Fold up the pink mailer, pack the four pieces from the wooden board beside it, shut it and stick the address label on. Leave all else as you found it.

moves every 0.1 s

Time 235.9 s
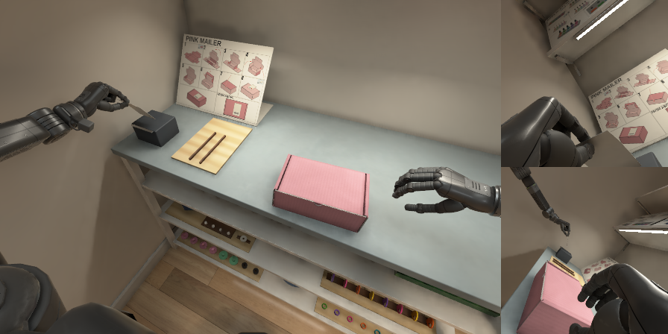C545 R590605331448579532433438541030t515524624i521569626m504569625r488570622l473572609e631580232 L400590417534564569482576438000t515457623i517448625m507455563r490458556l478458551e381555297 E523544

hold
hold
L501498499
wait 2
R499503502 L522495497496499500500
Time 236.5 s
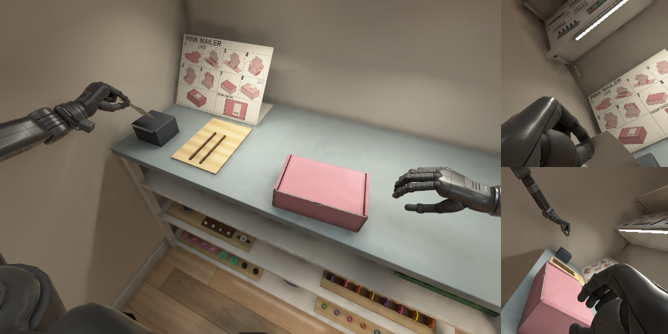C545 R590605331448579532433438541030t515524624i521569626m504569625r488570622l473572609e631580232 L401590417534564569482576438000t515457623i517448625m507455563r490458556l478458551e381555296 E523544

R498506505 L544492494493498500500
R499505504 L556490489491499500500
L554489484491499502500
L550488479492500503500
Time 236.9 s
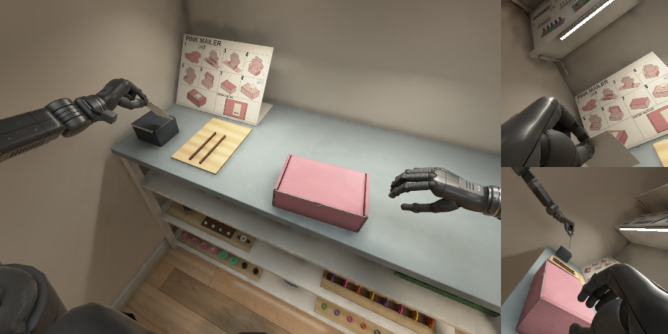C545 R589607333447579532433438541030t515524624i521569626m504569625r488570622l473572609e630581234 L420587413532572562483568429000t515457623i517448625m507455563r490458556l478458551e379554294 E523544

R500499499 L548489473492501505500
L545490468492502506500
L545491466493502507500
L546494468496502505500
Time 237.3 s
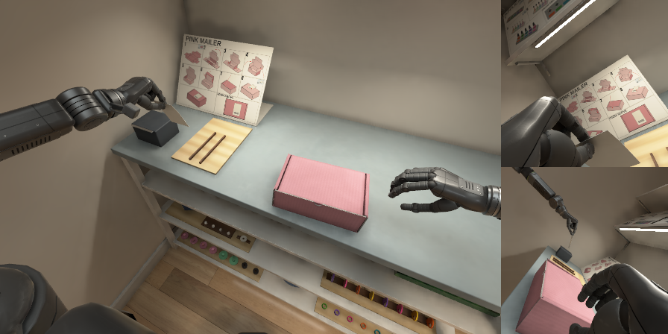C545 R589607333448579532433438541030t515524624i521569626m504569625r488570622l473572609e630581234 L438584401527581553477559422000t515457623i517448625m507455563r490458556l478458551e378552291 E523544

L548498472
L551500476501500500500
L552502478502499499500
L553503480503499499500
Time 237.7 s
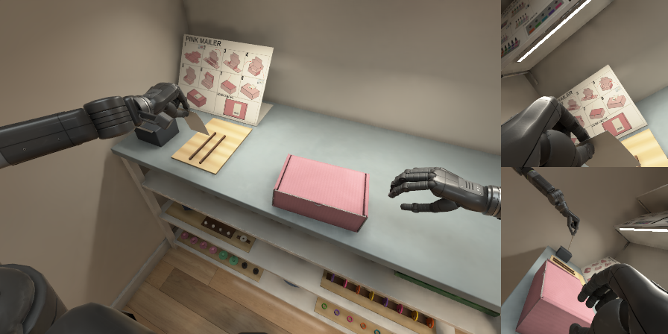C545 R589607333448579532433438541030t515524624i521569626m504569625r488570622l473572609e630581234 L458584391526581553476559423000t515457623i517448625m507455563r490458556l478458551e380553295 E523544

L552503480503499499500e516505528
L552503480503500499500t503485494i504522489r500499499e521505531
L551502480504499498500e525507533
L551504480503499498500e529509535
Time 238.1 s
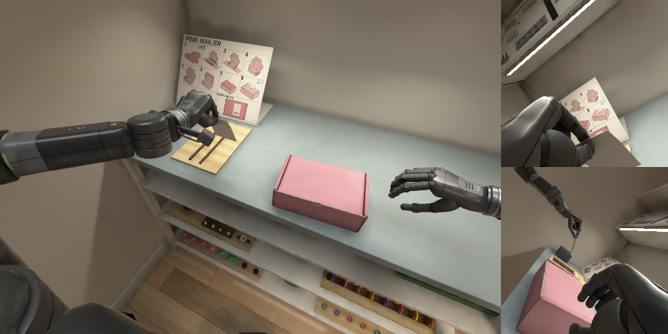C545 R589607333448579532433438541030t515524624i521569626m504569625r488570622l473572609e630581234 L480585383526578557478563425000t516457623i517448625m507455563r490457556l478458551e388556308 E523544

R500499499 L551503480503499499500
L551503480504499499500
L551503480504499499500
L552503480503499498500e549515533
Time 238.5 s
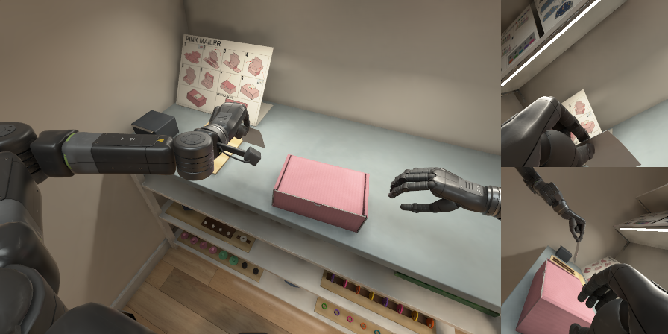C545 R589607333448579532433438541030t515524624i521569626m504569625r488570622l473572609e630581234 L501587375527574561480567428000t516457623i517448625m507455563r490457556l478458551e403562322 E523544

L552503480503499498500e554514530
L551503479504499499500e557514526
L550503479504499499500e558515521
L550503479503499499500e560515516
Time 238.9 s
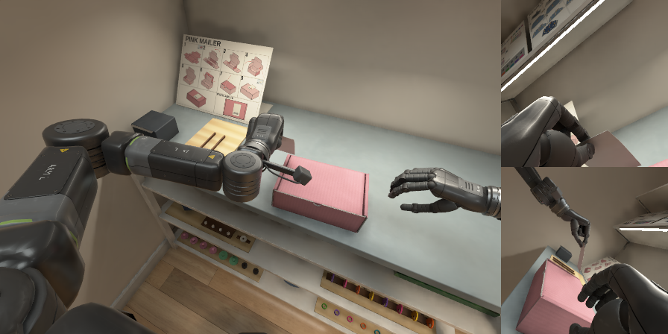C545 R589607333448579532433438541030t515524624i521569626m504569625r488570622l473572609e630581234 L519588368527571565482570431000t516457623i517448625m507455563r490457556l478458551e426568333 E523544

L551503479503499498500e561514511
L551503480503499498500e561513506
L550503480504499499500e561513501
L550503480504499499500e559511497
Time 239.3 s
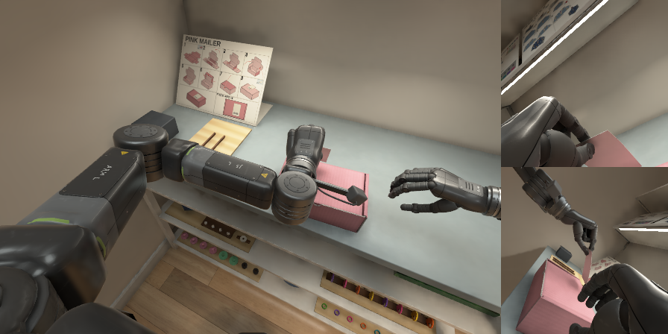C545 R589607333447579532433438541030t515524624i521569626m504569625r488570622l473572609e629581234 L543590360528567569485574434000t516457623i517448625m507455563r490457556l478458551e451573336 E523544

L546502481503499498500e554508494
L530501487
hold
hold
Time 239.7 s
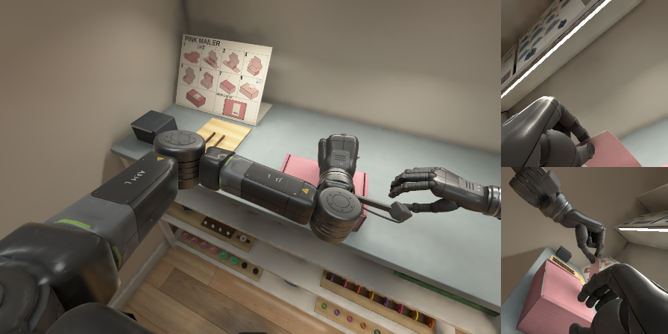C545 R589607333447579532433438541030t515524624i521569626m504569625r488570622l473572609e629581234 L556591355528565571487576436000t516457623i517448625m507455563r490457556l478458551e465575335 E523544

hold
hold
hold
hold
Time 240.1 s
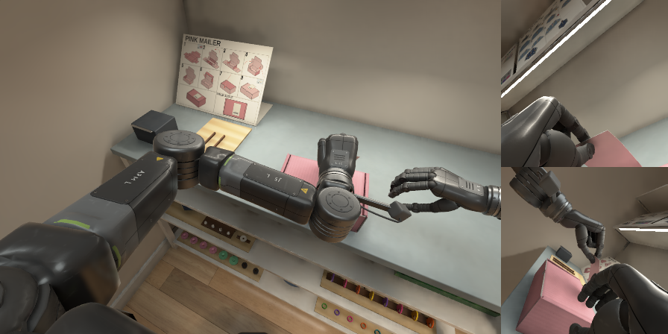C545 R589607333447579532433438541030t515524624i521569626m504569625r488570622l473572609e629581234 L556590355528565571487576436000t516457623i517448625m507455563r490457556l478458551e466575335 E523544

L498499500
R498498499 L497499500
hold
hold
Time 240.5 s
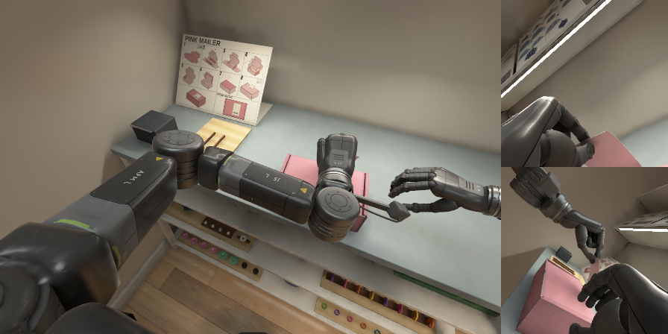C545 R589607332447579532433438541030t515524624i521569626m504569625r488570622l473572609e629581233 L556591355528565571487576436000t516457623i517448625m507455563r490457556l478458551e465575335 E523544

hold
R484511509 L499504499
R471523518 L499509499
R471529517 L498511499
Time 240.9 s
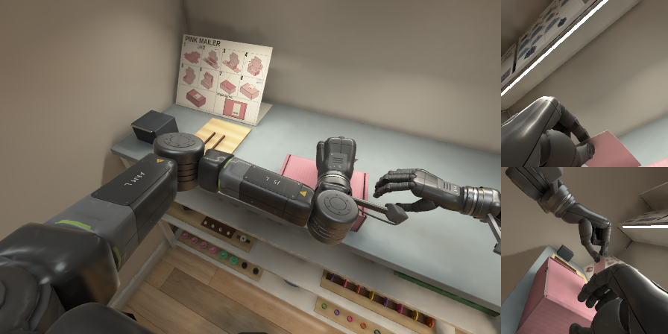C545 R582613337447579532433438541030t515524624i521569626m504569625r488570622l473572609e627584237 L556593355528565571487576436000t516457623i517448625m507455563r490457556l478458551e465577335 E523544

R484524510 L497510498
R493518503e495506504 L496510493
R498511500 L496511489
L496511489
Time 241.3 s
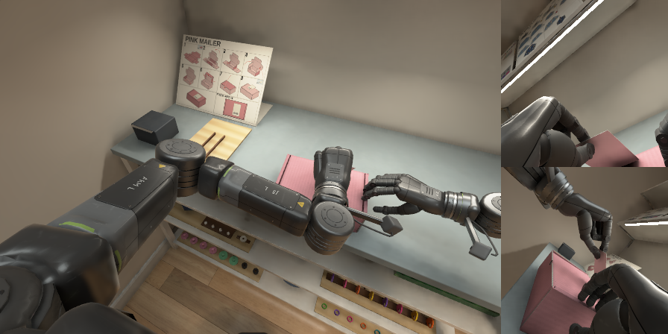C545 R580619339447578533433437541032t515524624i521571626m504572625r488570622l473572609e625588240 L555598352528565571487576436000t516457623i517448625m507455563r490457556l478458551e465580334 E523544

R499506499 L495512490
Ri500497499 L495512491e501505498
Rm500496501 L495511491
Ri500496499m500495501 L495511492
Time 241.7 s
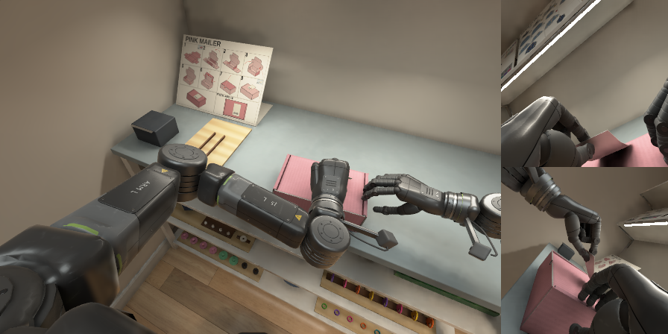C545 R580619339447578533433437540032t515524624i521571625m504572625r488570622l473572609e625588240 L554602349528564571487576436000t516457623i517448625m507455563r490457556l478458551e465582333 E523544

L495513492
Ri499495499m500495500 L496513493
Rm500495500 L497513494
Ri499495500m500494500 L497513495
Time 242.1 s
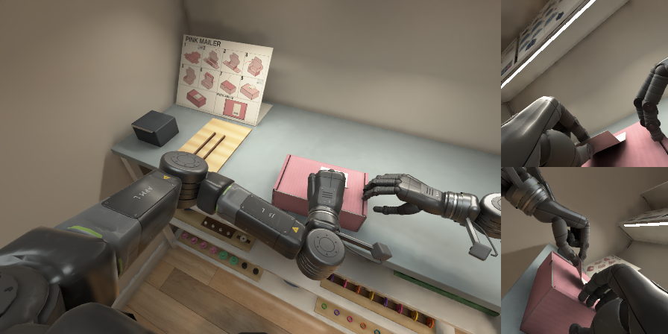C545 R580618339447578534434437540031t515524624i521570625m504571625r488570622l473572609e625588240 L552609346528565571487576436000t516457623i517448625m507455563r490457556l478458551e465586331 E523544

Ri500495500 L498512496t503489496i503517492
Rm500494500 L499507499497502503500t501496499i501506498e499498501
L500502502493503506500t500501500i500499500
L501498504490504508500t500501500i500499500
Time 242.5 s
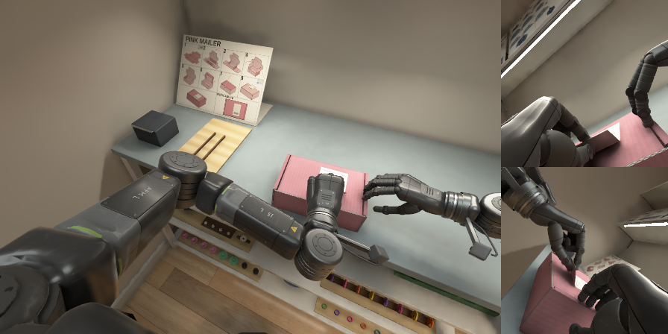C545 R580618339447578534434437540031t515524624i521570626m504570626r488570622l473572609e625588240 L552612345526570566481571432000t515459623i517447626m507455563r490457556l478458551e464586331 E523544

Rm500494499 L502497505489504508500t500500499i500501500
Ri500495499 L502496506488504508500t501500500i500500499
L502496507487503508500t501502500i500498499
Rm500494499 L502497507485502508500t501510500i499490499m500501503r500502502l500501501e498486506
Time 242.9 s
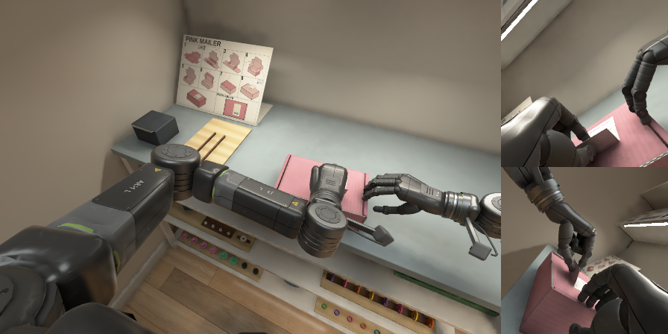C545 R580618339447578534434437540030t515524624i521569626m504570625r488570622l473572609e625588240 L553611347520583551470555422000t515460623i517446625m507455563r490457556l478458551e463582333 E523544

L502498507483501508500t500506501i499494500m500501505r500502504
L502499507482501507500t500513501i499492501m500501504l501502505
L502500507482500507500t500514501i499495500m500502504r500501506
L501502507482500507500t500515501i499496500m500502504l500501503
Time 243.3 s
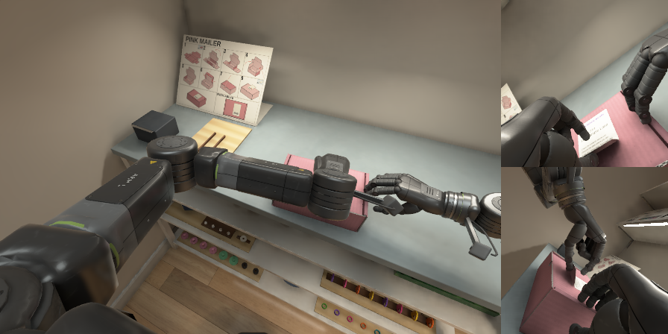C545 R580618339447578534434437540030t515524624i521569626m504570625r488570622l473572609e625588241 L554611349511595529465531411012t515474624i515436625m507457569r490460562l479461556e463578335 E523544

L502502506482500507500t500510500i499497500m500501504r500500504l500500502
L501502506481500507500t501509500i500495500r500500502l500500502e507491502
L501502505482500507500t500506500m500500502r500500502
Ri500496498 L501502505482500507500t500503500i500497500m499499502r500500502l500500502
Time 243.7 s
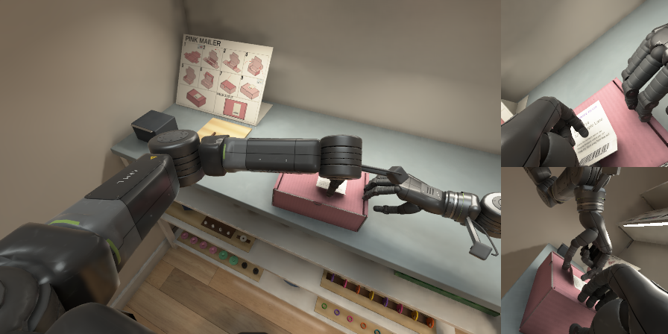C545 R580618339447578534434437540030t515524624i521569626m504569625r488570622l473572609e625588240 L554613350501600503463503407025t515484624i515431625m507458572r490460565l478461558e465575335 E523544

L501502504482500507500t499500500
Ri500497499 L501501503482500507500t500497500
Rm501494500 L500501502484500506500t500499500i500501500m500499501
L499500500490500504500t501491499i501507498m500499500r500500499l501500499
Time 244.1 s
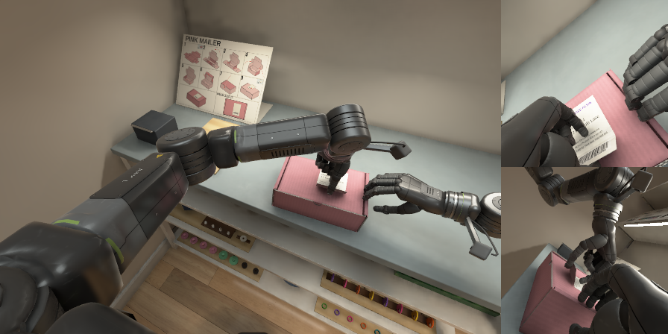C545 R580618339447578534434437540030t515524624i521569625m504569625r488570622l473572609e625588240 L554613350492597479465477409023t515481624i515431625m506457574r490460566l478461559e470573335 E523544

L498501497t500489499i501511498m500500498r500500498l501500498
L497500496t501492499i501506499m500500499l501500499
Ri500497500 L497499498500500500500t501500500i500494501m500500501r499500500l500500501
R498507499 L498499498t500508501i499485502r500500502
